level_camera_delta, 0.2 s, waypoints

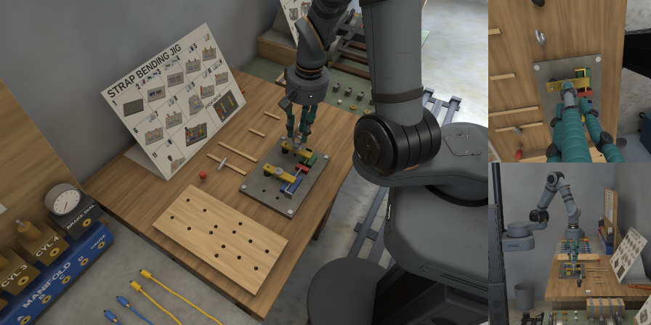R 143 623 615, 0 100 -1, 100 0 3, 32. Base. Camera 741, -1 77 63, 100 2 0

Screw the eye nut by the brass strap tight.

R500523500500513500468 B500500500
